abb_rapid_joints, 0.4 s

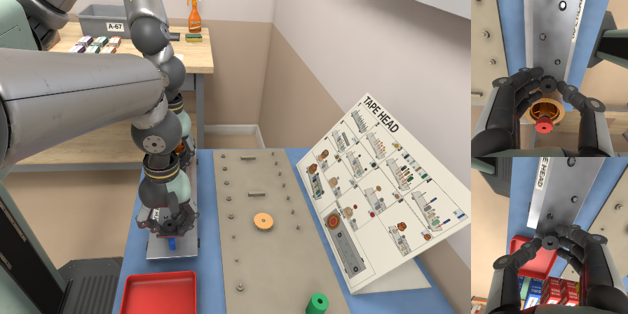R joints 123 36 -120 129 -67 15 157, 416 -164 98, 0 0 -100, 93 37 0, 25, tips 0 -21 144, 23 18 145, 0 22 146, -23 18 145. L joints 136 9 -133 122 -38 23 -163, 416 49 99, -1 -1 -100, -100 -1 1, 26, tips 0 21 144, 23 -18 146, 0 -23 147, -23 -18 146. Torso joints 712. Base. Camera 476 -539 583, 14 77 -63, 99 -12 7
T_ROB_R: MoveAbsJ [122.8,36.1,-119.6,128.7,-66.9,14.5,156.9], vmax, fine, tool0;
T_ROB_R: g_MoveTo 25.2;
T_ROB_R: Set_thumb [0.0,-21.0,144.1];
T_ROB_R: Set_index [23.0,18.4,145.5];
T_ROB_R: Set_middle [0.0,21.9,146.4];
T_ROB_R: Set_ring [-23.0,18.4,145.5];
T_ROB_L: MoveAbsJ [135.8,8.8,-133.0,122.2,-38.3,23.1,-162.6], vmax, fine, tool0;
T_ROB_L: g_MoveTo 25.7;
T_ROB_L: Set_thumb [0.0,20.6,144.2];
T_ROB_L: Set_index [23.0,-18.0,145.8];
T_ROB_L: Set_middle [0.0,-22.9,146.9];
T_ROB_L: Set_ring [-23.0,-18.3,146.0];
Set_torso [711.8];
Set_base [0.0,0.0,0.0];

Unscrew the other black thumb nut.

T_ROB_R: MoveAbsJ [125.2,34.7,-122.8,128.6,-63.9,15.1,103.9], vmax, fine, tool0;
T_ROB_R: g_MoveTo 8.0;
T_ROB_R: Set_thumb [0.0,0.5,135.0];
T_ROB_R: Set_index [23.0,7.4,141.5];
T_ROB_R: Set_middle [0.0,4.6,141.4];
T_ROB_R: Set_ring [-23.0,7.4,141.5];
T_ROB_L: MoveAbsJ [131.7,11.9,-128.1,121.6,-45.5,22.0,-110.8], vmax, fine, tool0;
T_ROB_L: g_MoveTo 9.4;
T_ROB_L: Set_thumb [0.0,4.5,138.7];
T_ROB_L: Set_index [23.0,-10.3,144.0];
T_ROB_L: Set_middle [0.0,-9.2,142.9];
T_ROB_L: Set_ring [-23.0,-10.6,144.2];
Set_torso [712.6];
Set_base [0.0,0.1,0.0];
